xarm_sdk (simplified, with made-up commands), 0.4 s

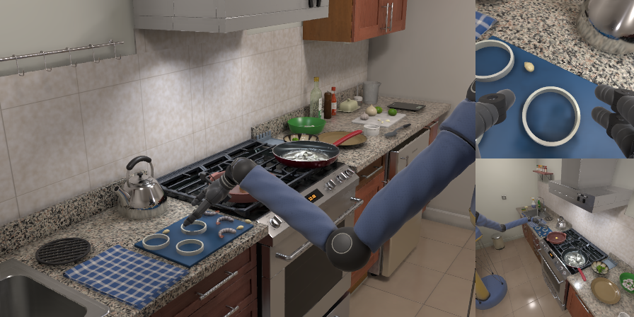R 902 -670 990, 65 -28 -70, -31 -95 9, 98, tips 0 -61 177, 15 59 178, -15 59 178. Base. Camera 868 1059 1780, -7 -94 -32, -100 8 -3
arm.set_servo_cartesian([902.2, -670.4, 989.9, 173.1, -44.9, -13.5])
arm.set_gripper_position(545)
arm.move_thumb(0.0, -61.1, 176.7)
arm.move_index(15.2, 59.0, 177.9)
arm.move_middle(-15.2, 59.0, 177.6)
base.move(0.0, 0.0, 0.0)

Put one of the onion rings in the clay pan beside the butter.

arm.set_servo_cartesian([902.7, -670.6, 984.2, 172.9, -45.0, -13.5])
arm.set_gripper_position(548)
arm.move_thumb(0.0, -61.4, 176.6)
arm.move_index(15.2, 59.4, 177.8)
arm.move_middle(-15.2, 59.4, 177.6)
